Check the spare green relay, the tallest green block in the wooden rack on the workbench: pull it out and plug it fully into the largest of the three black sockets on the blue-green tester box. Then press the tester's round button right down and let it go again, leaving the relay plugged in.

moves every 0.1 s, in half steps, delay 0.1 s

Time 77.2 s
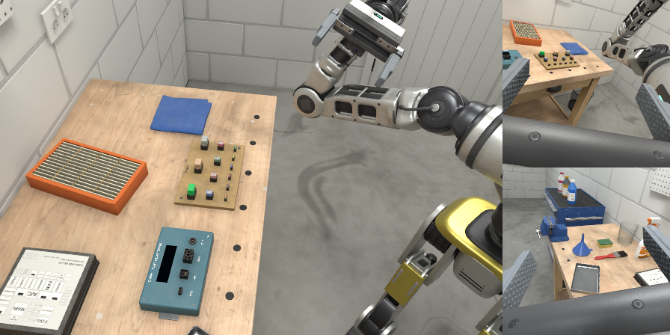C546 R545591399453507412416467543110e547654462 L608619328434507575574487566110e673681280

hold
R491512503499504498500
R475528507500512494500
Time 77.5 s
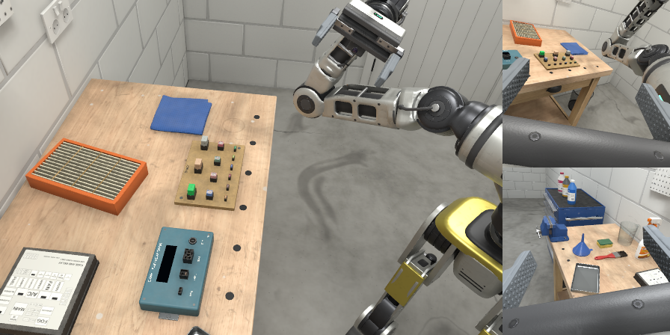C546 R544591399453507412416467543110e547654462 L608619328434507575574487566110e673681280

R452546515500520487500
R432558525501528485500
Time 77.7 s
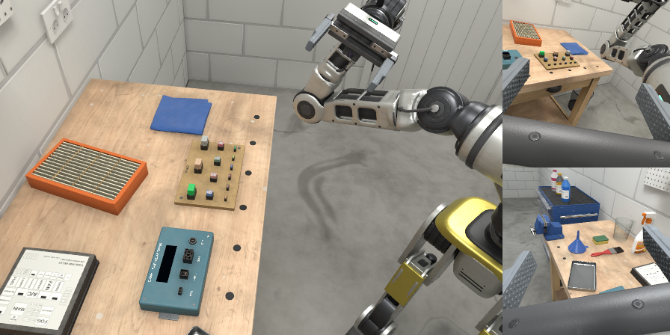C546 R541595400448509415417470548110e547657460 L608619328434507575574487566110e673681280

R419566530500532483500
R417568531499532481496
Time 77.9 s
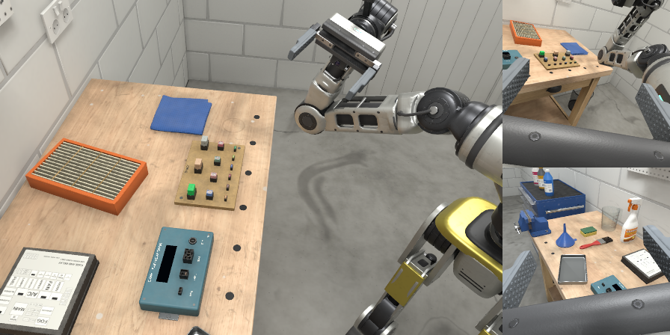C546 R533602403440512421421475556110e548663457 L608619328434507575574487566110e673681280

R419572530499532481500
R421576527502534482489
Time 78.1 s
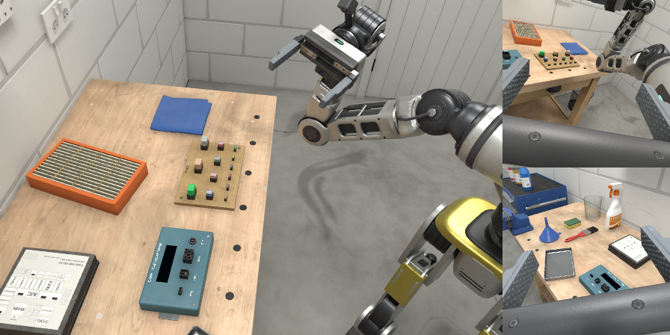C546 R524609406432516429427481565106e551670455 L608619328434507575574487566110e673681279

R427582523502534482500
R433584521500532483489
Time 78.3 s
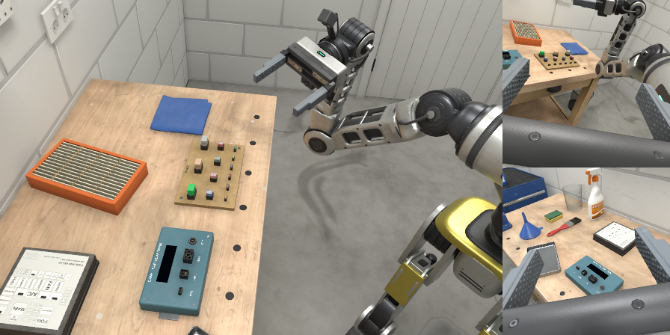C546 R515618409425521438435485574095e555676453 L608619328434507575574487566110e673681279

R440586518500532483500
R448588515499534481489
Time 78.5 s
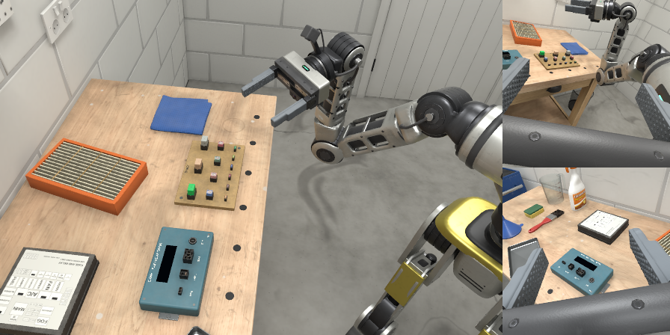C546 R508627411419526447443489581084e561682451 L608619328434507575574487566110e673681279

R458588513499534481500
R465588515500532483489
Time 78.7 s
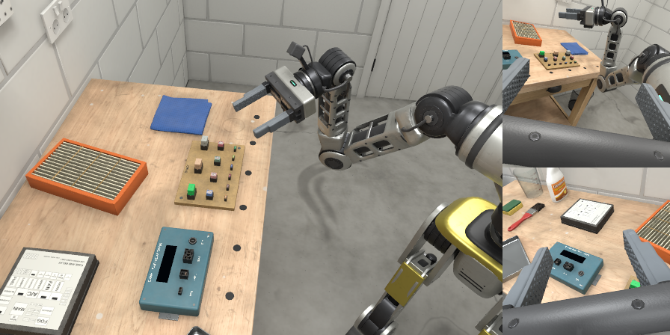C546 R503637413415532457453493588073e566687450 L608619328434507575574487566110e673681279

R459586517500532483500
R450582521499532481489
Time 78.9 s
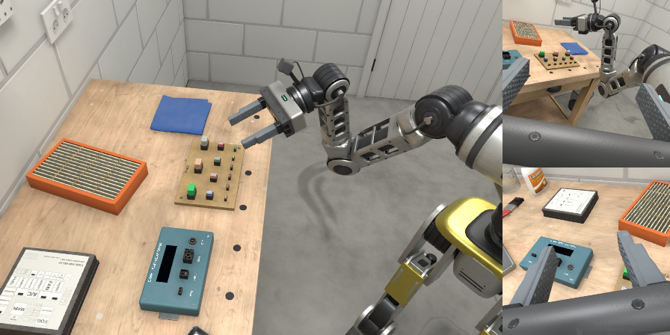C546 R499647415413538467463496593062e571691449 L608619328434507575574487566110e673681279

R444582521499532481500
R444582521500532483494
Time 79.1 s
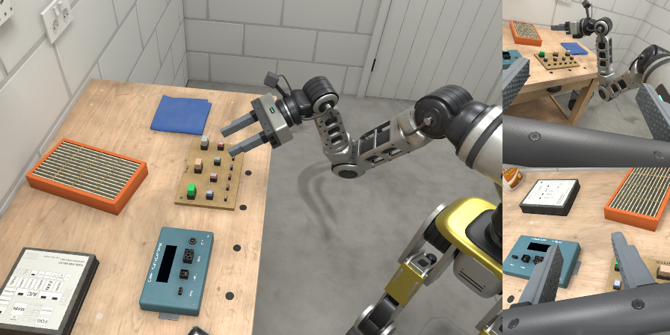C546 R493655417413544478475498597051e574693448 L608619328434507575574487566110e673681279

R446582520500532483500e500488528
R449582519499532481500e486440599
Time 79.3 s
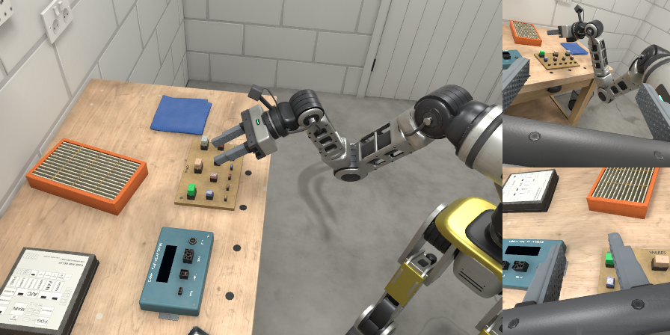C546 R487665419414549488486500599045e575694446 L608619328434507575574487566110e673681279

R458576518500530483500e473412617
R467564514500524487500e468418582
